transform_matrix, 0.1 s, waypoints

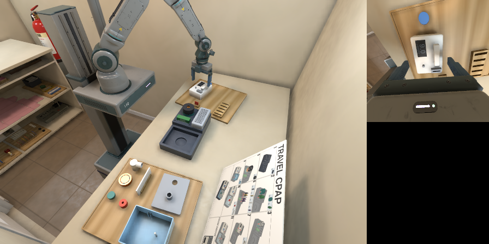R 434 300 93, 0 0 -100, 97 -24 0, 102. Base. Camera 749 -572 679, -32 63 -71, 90 43 -2
matrix: 0.236 0.972 0.001 0.434 0.972 -0.236 -0.002 0.300 -0.002 0.002 -1.000 0.093; gripper: 0.102
base: 0.000 0.000 0.000

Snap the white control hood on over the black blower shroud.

matrix: 0.235 0.972 0.001 0.435 0.972 -0.235 -0.001 0.300 -0.001 0.002 -1.000 0.071
base: 0.000 0.000 -0.001
